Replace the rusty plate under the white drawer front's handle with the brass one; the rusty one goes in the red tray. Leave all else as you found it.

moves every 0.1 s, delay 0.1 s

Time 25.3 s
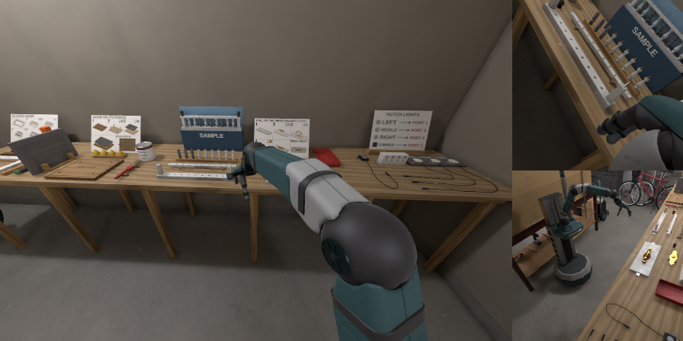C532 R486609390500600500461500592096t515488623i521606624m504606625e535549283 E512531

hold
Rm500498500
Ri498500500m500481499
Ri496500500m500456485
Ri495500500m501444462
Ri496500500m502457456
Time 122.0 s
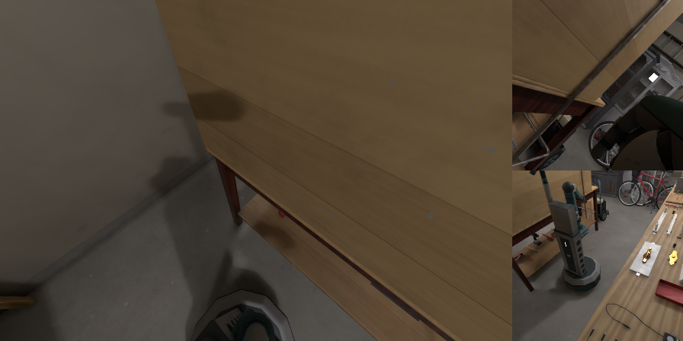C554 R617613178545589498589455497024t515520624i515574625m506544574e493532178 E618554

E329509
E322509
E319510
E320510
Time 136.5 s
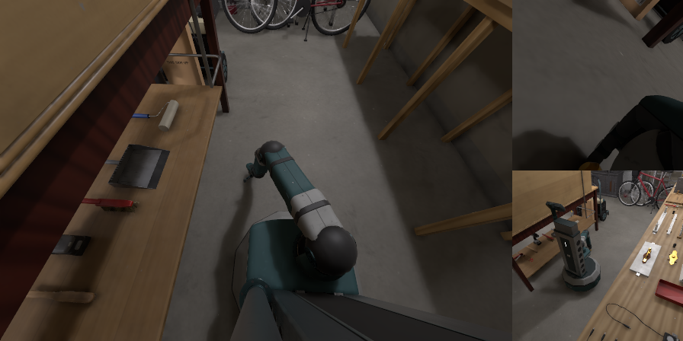C560 R491762392500600500464500593012t515526624i515563625m507544565e516627338 E503560

Rm500501498
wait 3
Rt501504499i501497499m500500501
Rt500496500i500504500m500500502
Rt500495500i500505500m500499503
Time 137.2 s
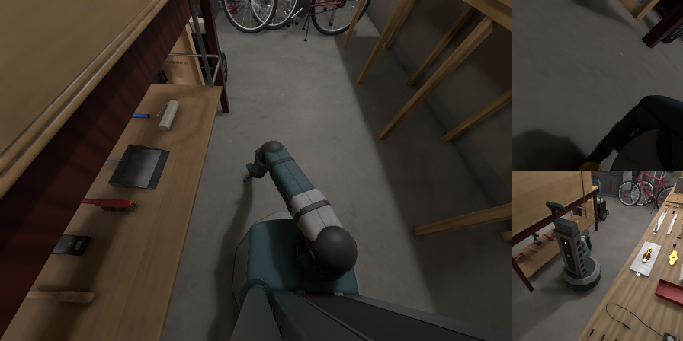C560 R491762392500600500464500593014t515526624i516564625m507545563e516627338 E503560

Rm500499503
Ri500502500m500500503
hold
Rt500501500i500499500m500500502
Rt500505499i500495499
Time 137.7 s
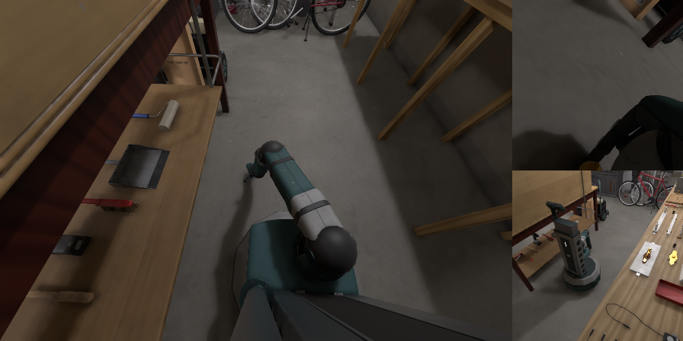C560 R491762392500600500464500593020t515522624i515568625m507544567e516627338 E503560

Rt501510499i501490499
Rt501513498i501487498m500500501
Rt498510499
Ri502490497
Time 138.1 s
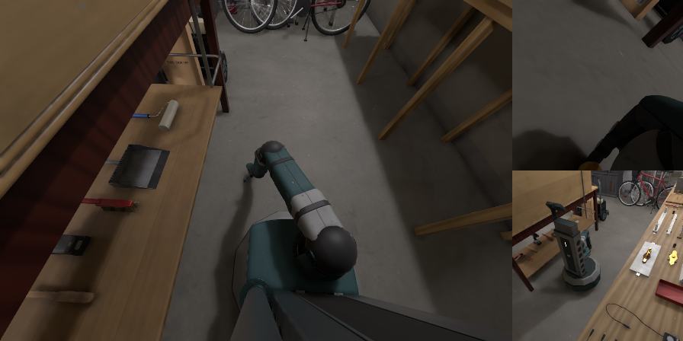C560 R491762393500600500464500593012t515526624i515563626m507544568e516627338 E503560

Rt497510498i503490497m500500501
Rt498510498i504490497
Rt498511498i504490497
Rt498512498
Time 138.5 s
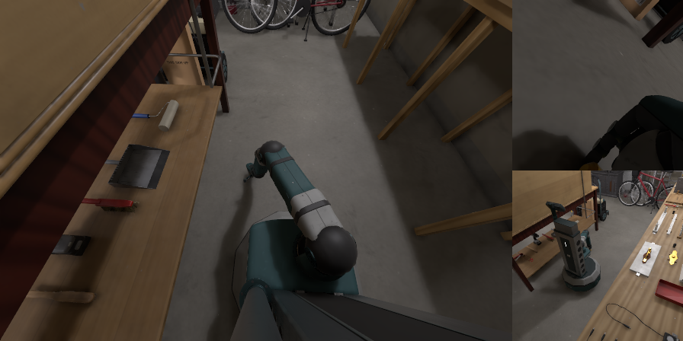C560 R491762392500600500464500593011t510527624i519561625m507544569e516627338 E503560

Ri503490497
Rt500512498i502490497
Ri501490497
Rt499500500i502500500
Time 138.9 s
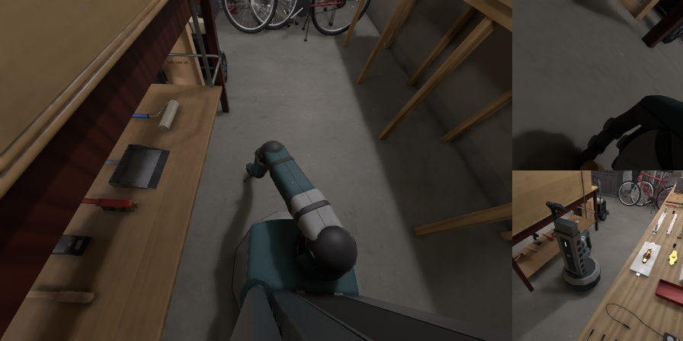C560 R491762392500600500464500593007t505530624i524560625m507544569e516627338 E503560

Rt498496500i503503500
Ri503504500
Rt501495500i500504500
Rt505495500i494505500
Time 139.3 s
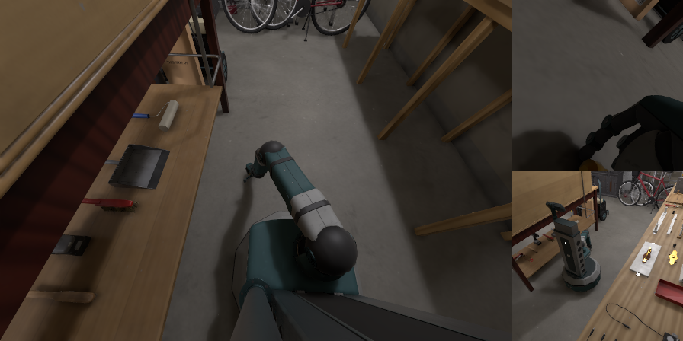C560 R491762392500600500464500593014t504525624i527564625m507544569e516627338 E503560

Rt509495500i490504500
Rt510497500i490503500
Rt507502500i494498500
Rt504508500i498492499
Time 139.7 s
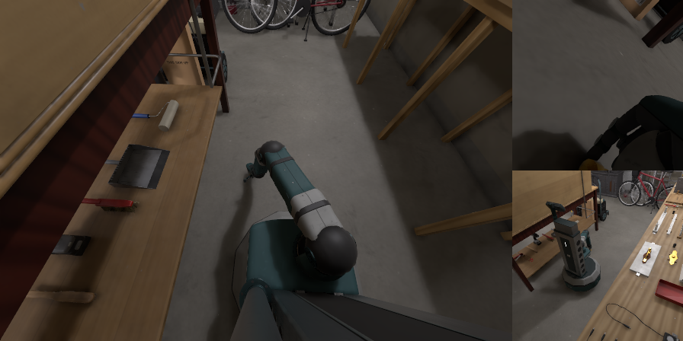C560 R491762393500600500464500593019t513522624i516567625m507544569e516627338 E503560

Rt502512499i500488498
Rt499511499i501488498
hold
Rt499509498
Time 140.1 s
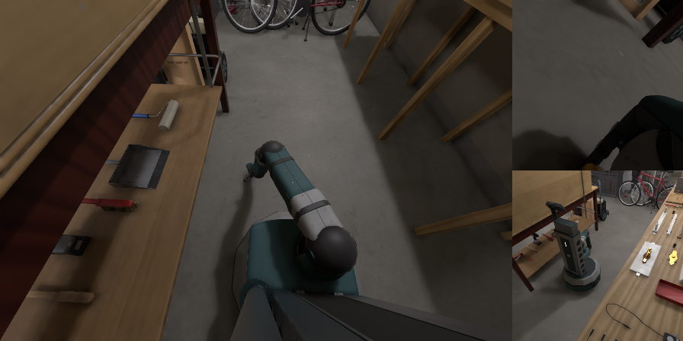C560 R491762393500600500464500593011t514527625i516562626m507544569e516627338 E503560

Rt499509498
Ri502491497
hold
hold
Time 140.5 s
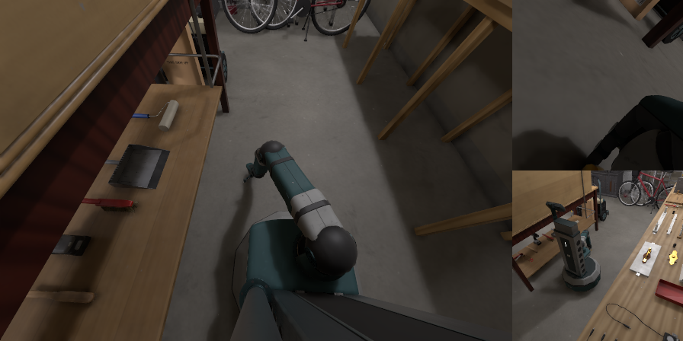C560 R491762392500600500464500593010t512527624i517561625m507544569e516627338 E503560

Rt500509498
hold
Rt503509498i501493498
Rt503504499i501498499
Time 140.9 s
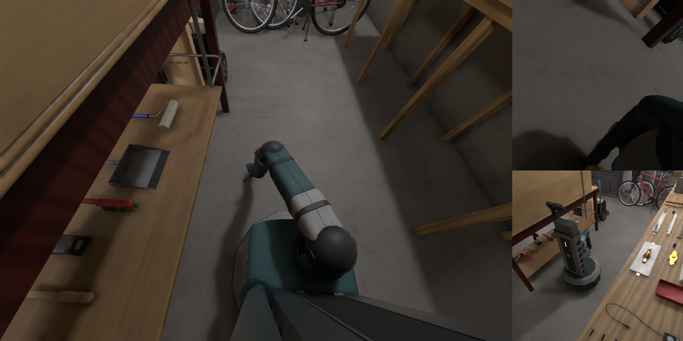C560 R491762392500600500464500593010t511527624i517560625m507544569e516627338 E503560

Rt502497500i501504500
Rt500494500i501507500
Ri500506500
Rt501496500i499504500
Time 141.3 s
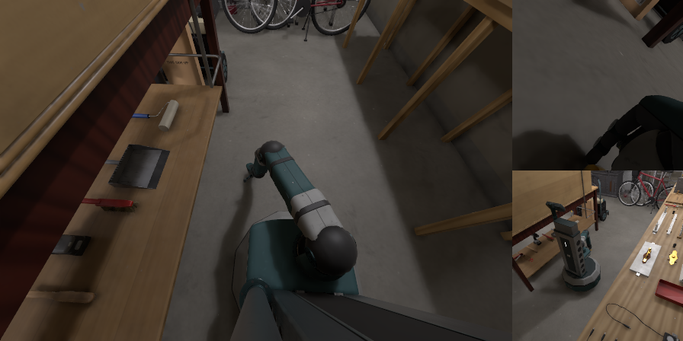C560 R491762392500600500464500593017t512523624i518566625m507544569e516627338 E503560

Ri498501500
Rt502499500i497500500
Rt500501500i501500500
Rt501502500i500501500m500500503
Rt501502500i499502500m500500502
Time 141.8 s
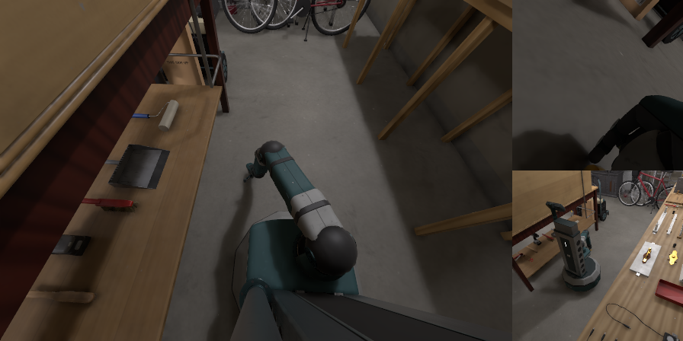C560 R491762392500600500464500593019t514522624i517568625m507544570e516627338 E503560

Rt501499500i498505500m499500504
R502499500502497498500t501496500i499506500
R504497499504493495500
R503497498506489493500m500500501
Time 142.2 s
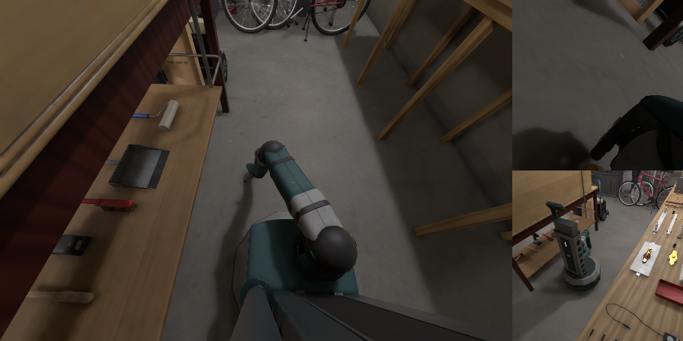C560 R492762392503600503459499591024t515520624i515573625m506544574e516626339 E503560

R500499498507487492500
R499500498508487492500
R499501498508487492500
R499501498508487492500
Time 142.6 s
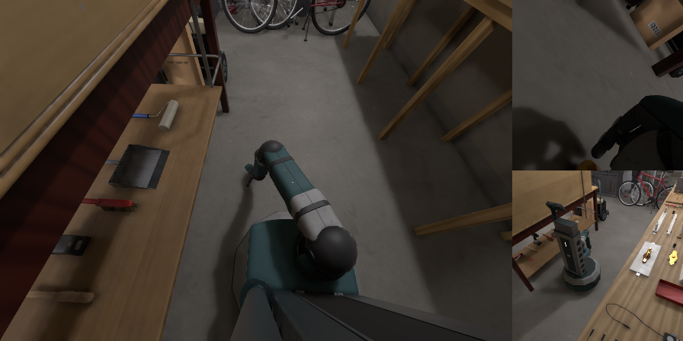C560 R492762392515597518440494580025t515519624i515574625m506544574e515627338 E503560

R498501498508487491500
R498501498508487491500
R499501498508488491500
R499501498508488491500
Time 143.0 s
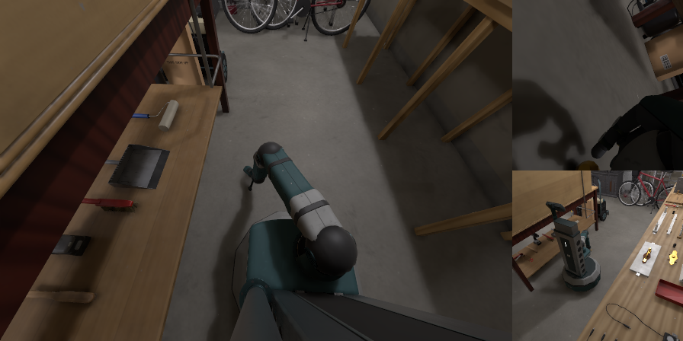C560 R492762392521593531426494568025t515519624i515574625m506544574e514628337 E503560

R499501498508488491500
R499501498508489491500
R500501498507490492500
R500500498505493494500
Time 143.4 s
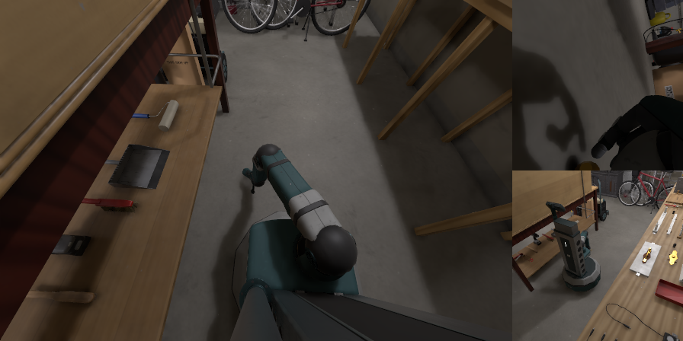C560 R492762392527584547415498552025t515519624i515574625m506544574e512630336 E503560

hold
hold
R500502500t500503500i500499500
R500503499i500498500
